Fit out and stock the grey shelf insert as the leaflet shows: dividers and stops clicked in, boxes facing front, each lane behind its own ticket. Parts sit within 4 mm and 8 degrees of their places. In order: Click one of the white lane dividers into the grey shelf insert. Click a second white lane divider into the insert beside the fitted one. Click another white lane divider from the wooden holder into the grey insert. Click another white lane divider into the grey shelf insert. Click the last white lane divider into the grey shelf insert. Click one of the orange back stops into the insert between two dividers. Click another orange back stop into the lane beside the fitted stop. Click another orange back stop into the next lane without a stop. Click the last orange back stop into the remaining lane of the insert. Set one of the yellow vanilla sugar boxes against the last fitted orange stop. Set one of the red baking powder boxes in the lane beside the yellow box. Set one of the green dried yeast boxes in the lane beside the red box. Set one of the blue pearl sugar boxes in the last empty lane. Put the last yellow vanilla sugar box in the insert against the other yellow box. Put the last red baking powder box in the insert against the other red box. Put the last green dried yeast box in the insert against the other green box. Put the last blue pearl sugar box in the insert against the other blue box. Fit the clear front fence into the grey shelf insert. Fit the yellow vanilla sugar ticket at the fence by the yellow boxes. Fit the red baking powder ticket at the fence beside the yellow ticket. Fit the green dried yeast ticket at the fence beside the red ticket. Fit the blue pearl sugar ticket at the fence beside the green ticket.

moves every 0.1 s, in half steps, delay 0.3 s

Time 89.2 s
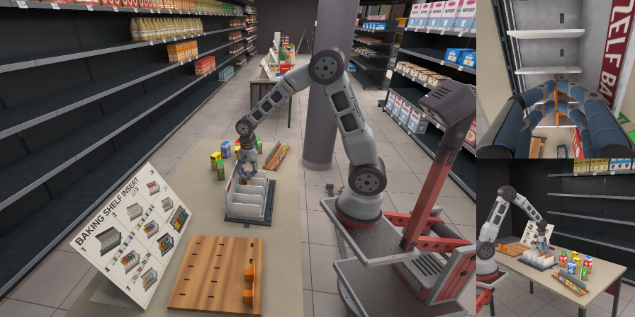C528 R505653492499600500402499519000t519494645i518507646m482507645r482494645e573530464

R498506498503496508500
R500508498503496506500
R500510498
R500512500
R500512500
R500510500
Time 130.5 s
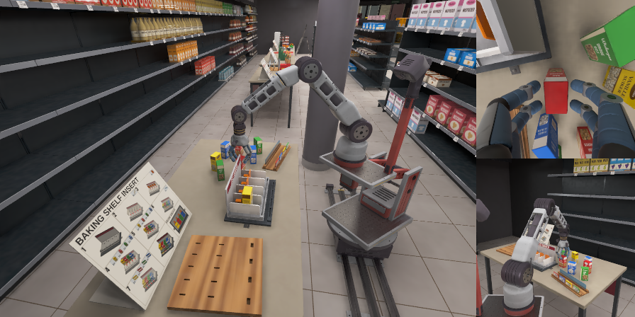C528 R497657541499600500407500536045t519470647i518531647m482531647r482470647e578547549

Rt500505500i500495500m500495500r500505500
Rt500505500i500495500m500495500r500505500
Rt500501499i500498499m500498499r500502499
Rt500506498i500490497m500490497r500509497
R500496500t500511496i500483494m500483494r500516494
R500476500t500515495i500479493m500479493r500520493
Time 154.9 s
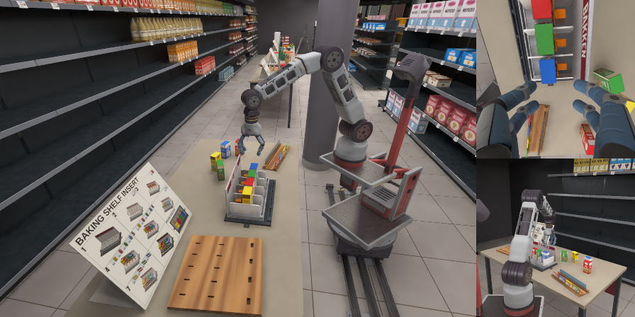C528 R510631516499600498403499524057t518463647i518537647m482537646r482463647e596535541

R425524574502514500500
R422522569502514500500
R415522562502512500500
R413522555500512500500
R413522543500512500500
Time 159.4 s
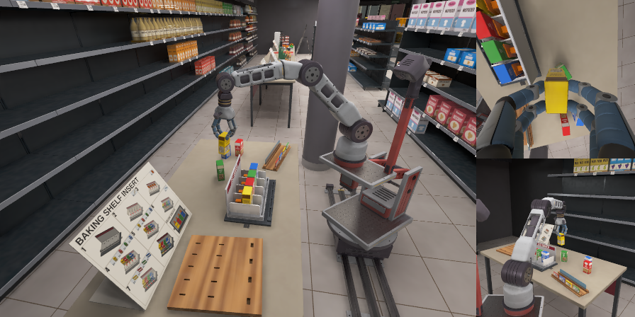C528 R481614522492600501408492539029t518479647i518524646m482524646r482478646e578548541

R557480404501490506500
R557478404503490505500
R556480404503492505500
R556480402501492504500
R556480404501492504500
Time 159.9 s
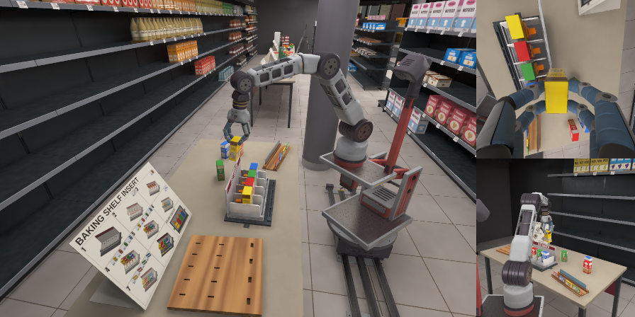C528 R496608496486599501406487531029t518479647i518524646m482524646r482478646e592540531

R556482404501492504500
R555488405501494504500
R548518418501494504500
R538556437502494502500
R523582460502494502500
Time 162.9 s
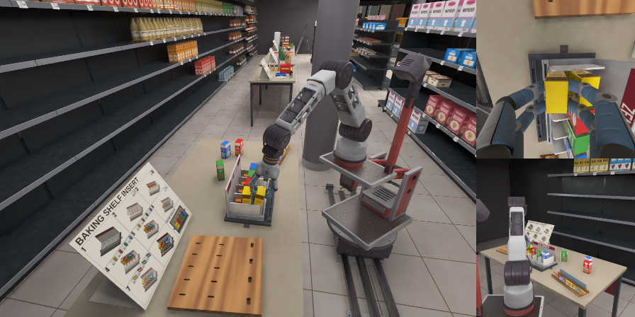C528 R519649455479598502404479517029t518479647i518524646m482524646r482478646e596546509

hold
R500500500t500507498i500489497m500489497r500509497
Rt500499500i500499500m500499500r500501500
Ri500501500m500501500r500499500
R500500500
R500498500t500500499i500501500m500501500r500499500
R500496500t500499500
R498492500t500495500i500504500m500504500r500495500
R496488499t500489500i500508500m500508500r500492500
R496484501t500488500i500510500m500511500r500489500
R495480503t500490500i500510500m500510500r500490500
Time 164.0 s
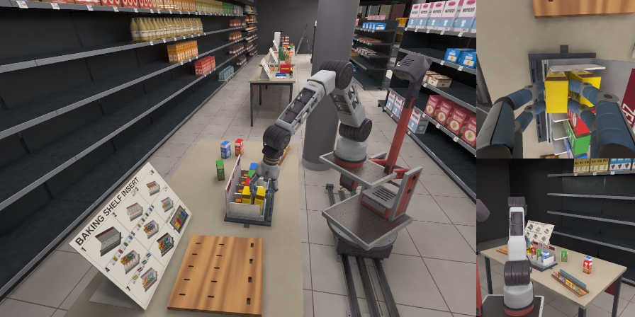C528 R519649455479598503404479517034t518477647i518527647m482526647r482476646e596546509

R499470512t500495500i500506500m500506500
R506462528500500498500i500502500m500501500
R518470559498502498500
R524490587499502496500i500499500
R518500606499502496500
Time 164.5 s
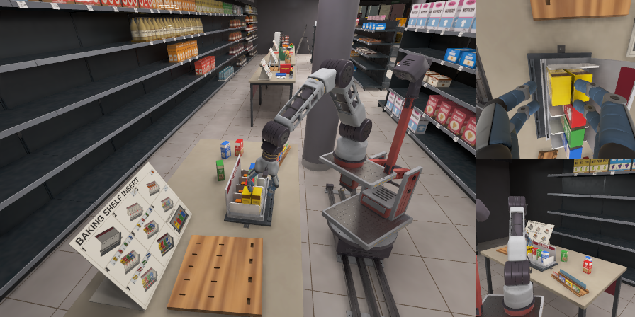C528 R519644456479598502404479517059t518463647i518538647m482538647r482464647e597544510

R505504611499502496500
R496504614499504496500
R490504614501504494500
R488504614501504494500
R486504614499504494500
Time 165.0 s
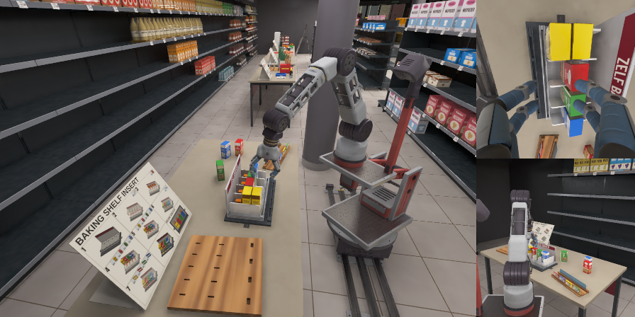C528 R522641479482598501403482519059t518462647i518538647m482537647r482463647e603535524

R484504611499504496500
R482506613499504496500
R482504613499504494500
R482506613501504494500
R480506610501504494500
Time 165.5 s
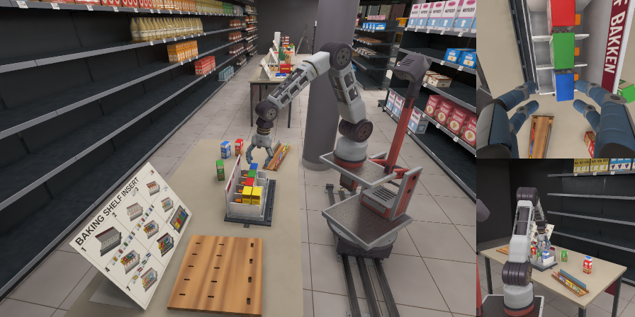C528 R519642506486599501403487522059t518462647i518538647m482537647r482463647e603532537

R480504612501504496500
R478504612499506496500
R478504612499504494500
R476506611501504494500
R476506611501504496500
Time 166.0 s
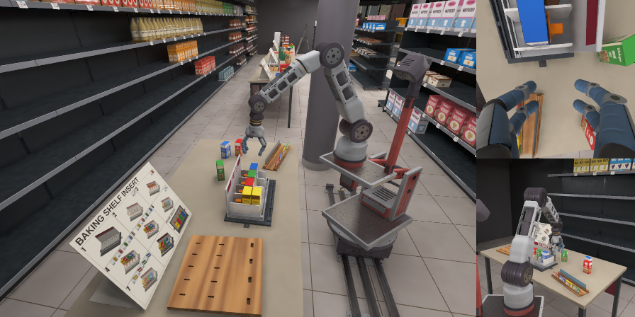C528 R514643539492600501404492526059t518462647i518538647m482537647r482463647e599532549

R475506609501504496500
R471506608501504496500
R468504602501504496500
R464504592501502496500
R459506577500502498500
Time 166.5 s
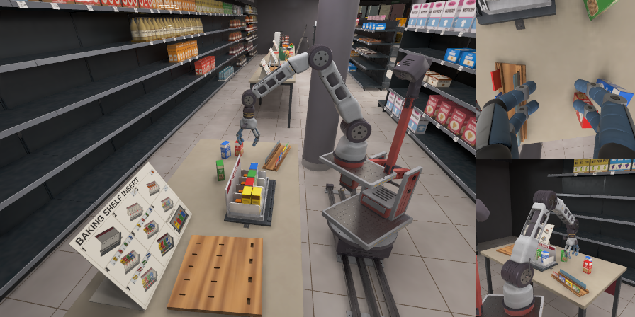C528 R508645568496600500405496530059t518462647i518538647m482537647r482463647e592536561

R458508563500502498500
R464512545
R472518533
R486514517
hold
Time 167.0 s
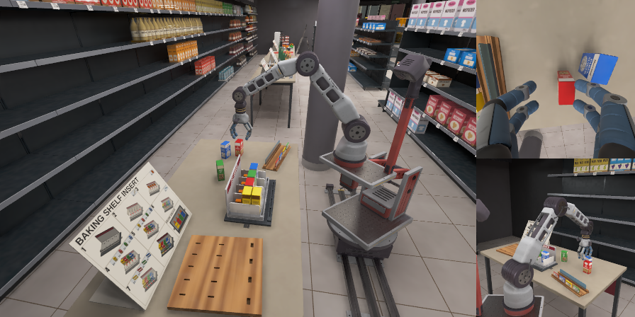C528 R498646591499600500405499532059t518462647i518538647m482537647r482463647e582545572

R500498500500500500500
hold
hold
R502522500t500502500i500498500m500498500r500502500
R503542503t500505500i500495500m500495500r500505500
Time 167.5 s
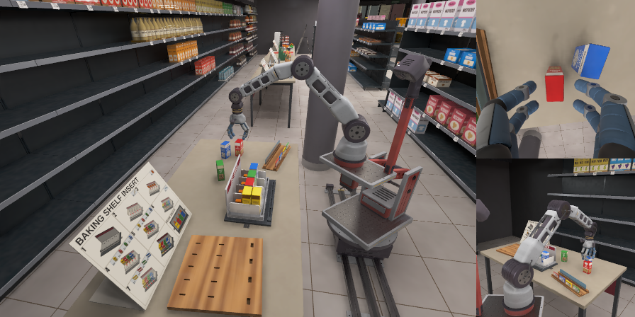C528 R494648596500600500405500532059t518462647i518538647m482537647r482463647e578549574

R502546502i500495500m500495500
R502532500t500505500i500495500m500495500r500505500
Rt500505500i500494500m500495500r500505500
Rt500505500i500494500m500495500r500505500
Rt500506500i500494500m500495500r500505500
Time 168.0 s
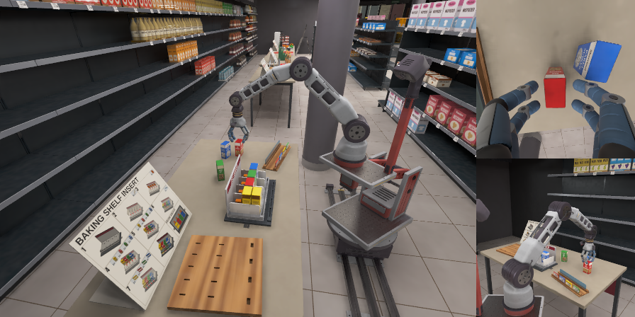C528 R495655596500600500405500532052t518466647i518534647m482534647r482466647e577551575

Rt500506500i500494500m500495500r500505500
Rt500506500i500494500m500495500r500505500
Rt500506500i500494500m500495500r500505500
Rt500501500i500499500m500495500r500505500
Rt500502499i500497499m500498500r500501500
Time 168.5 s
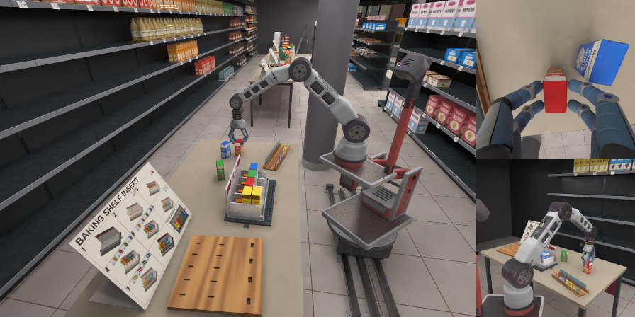C528 R495657596500600500405500532036t518474647i518526647m482527647r482473647e576551575

Rt500508497i500489496m500491497r500508497
R500498500t500513495i500482493m500484494r500516494
R500476498t500516494i500478492m500479492r500521492
R503450497r500520493
R516430483500500502500
R529424467
R545434444500498502500
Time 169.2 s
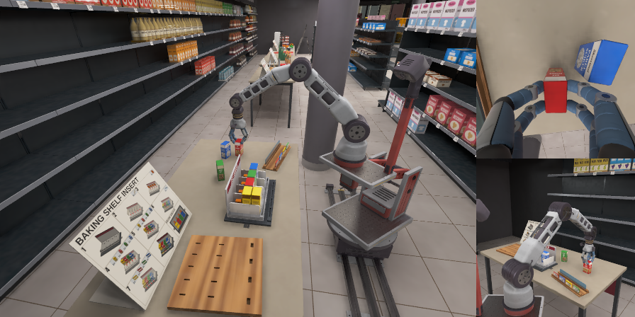C528 R495655596500600500405500532029t518478646i518523646m482523646r482477646e577551575

R551456425499498504500
R550468410501498504500
R543470403501496504500
R536472399
R534470401499496504500
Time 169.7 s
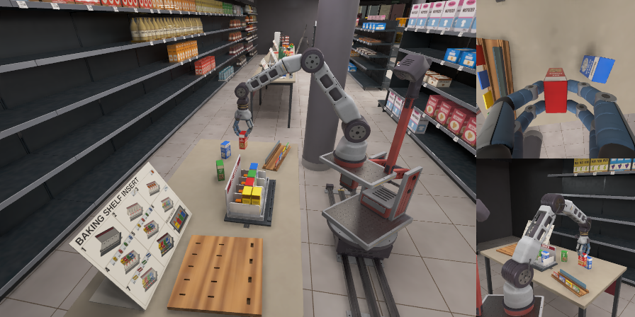C528 R503639585497600500405497531029t518478646i518523646m482523646r482478646e590538568

R530472400501496504500
R528470400501496504500
R524472399499498504500
R526470399499498504500
R524470397501496504500
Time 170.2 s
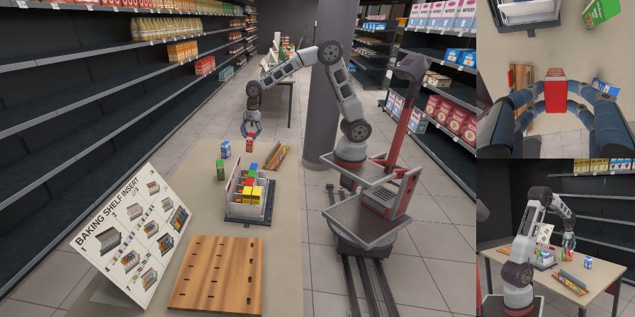C528 R513631558493600501404493528029t518478646i518523646m482523646r482478646e603530556

R524470397501496506500
R522472398499496506500
R522472398499496504500
R520472396501496504500
R520470396501498504500
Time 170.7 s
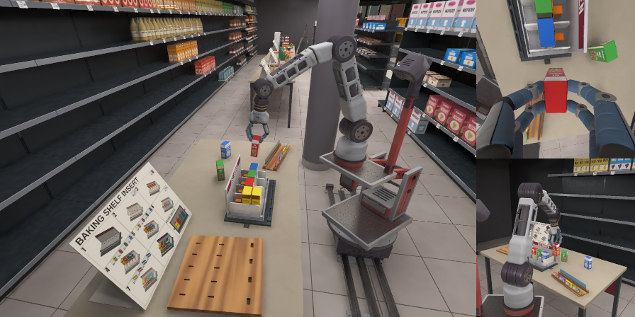C528 R520624531488599502404488525029t518478646i518523646m482523646r482478646e613526548

R516470397501498504500
R514472397501496504500
R510472396499496506500
R506476395499498504500
R493490398501498504500
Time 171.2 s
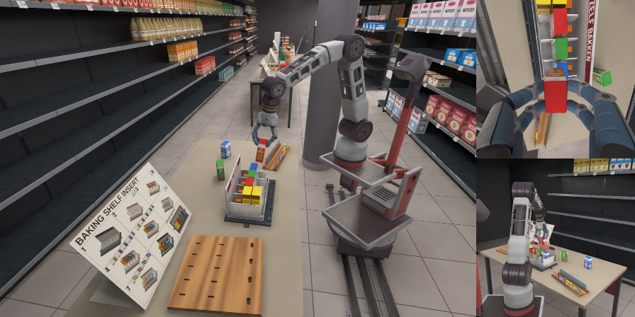C528 R525616504484599503404484523029t518478646i518523646m482523646r482478646e617525540

R483512408501496504500
R483544435
R490570461500498502500
R496578481
R498568491
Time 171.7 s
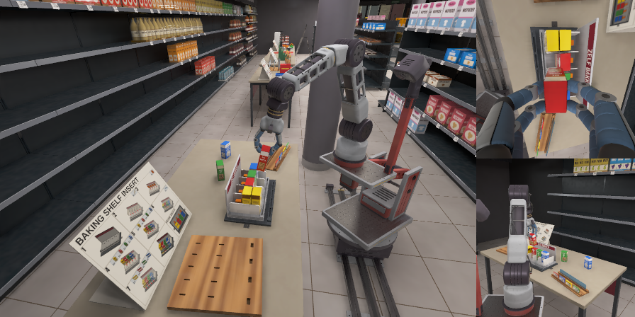C528 R525613477480598503404480520029t518478646i518523646m482523646r482478646e612529528

R500558498
R500546500
R500526500
R500508500
hold
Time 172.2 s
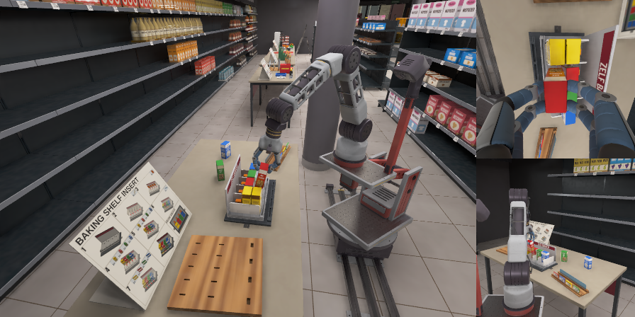C528 R523630471479598503404479519029t518478646i518523646m482523646r482478646e606534522

hold
R496506501
R493514503500498500500
R495522503
R498526500
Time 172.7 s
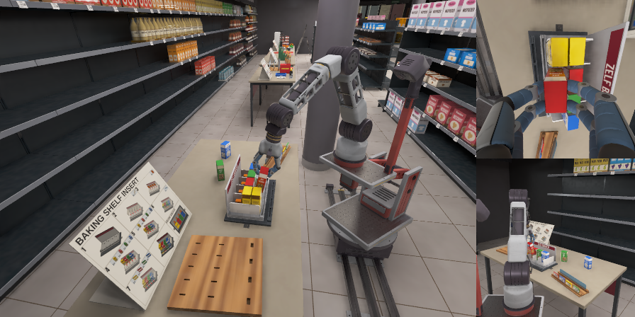C528 R524634471479598503404479519029t518478646i518523646m482523646r482478646e605535521

R498536500
R500542500
R500542500
R500536500
R500528500
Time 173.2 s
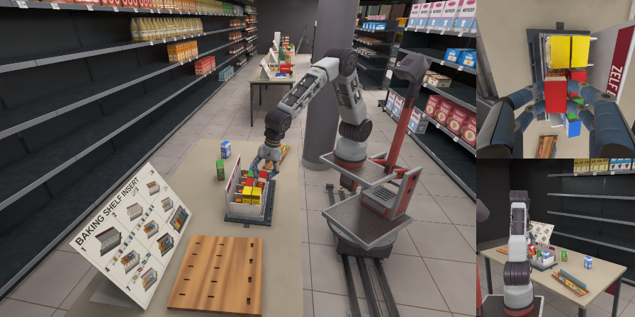C528 R522640472479598503404479518029t518478646i518523646m482523646r482478646e603536520

R498518500
R498510500
R500504500
hold
hold
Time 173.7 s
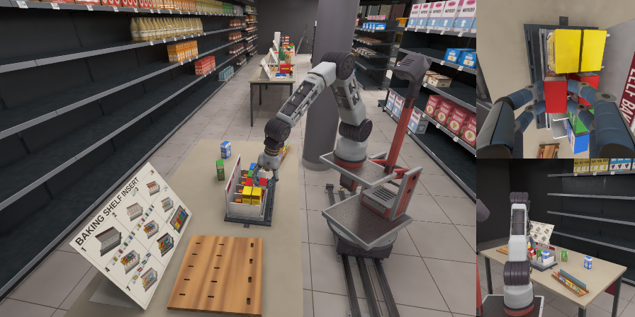C528 R522649472479598503404479518029t518478646i518523646m482523646r482478646e600539518

Rt500511497i500484495m500485495r500514495
R500500500t500504499i500494499m500495499r500505499
Rt500499500i500501500m500501500r500499500
hold
R500500500t500499500
R500498500i500500499m500500499r500499500
R500492500t500497500i500502500m500502500r500497500
R498488502t500493500i500507500m500507500r500493500
R496484501t500490499i500510500m500510500r500490500
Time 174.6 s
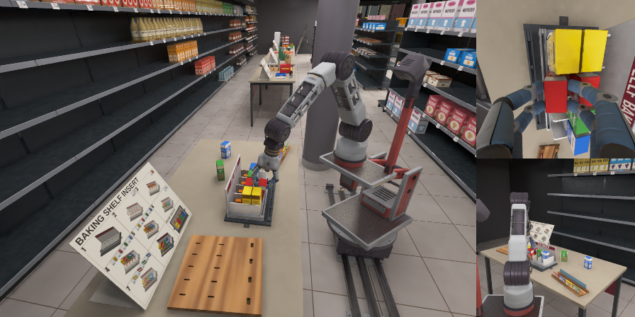C528 R522649471479598503404479518033t518476647i518525647m482525646r482476646e600539518

R492480500t500490500i500510500m500510500r500490500
R494464501i500507500m500507500
R492448507
R481434522500496498500
R463436541501494496500
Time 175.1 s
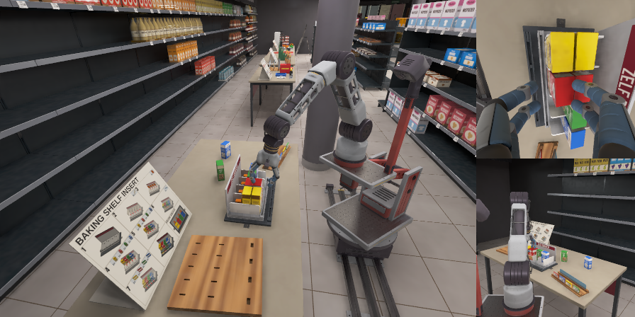C528 R521646472479598503404479518052t518466646i518534646m482534646r482466646e601538519

R444458562501490494500
R433488576502488492500
R425504584500486490500
R425504584500486490500
R425506584502484490500
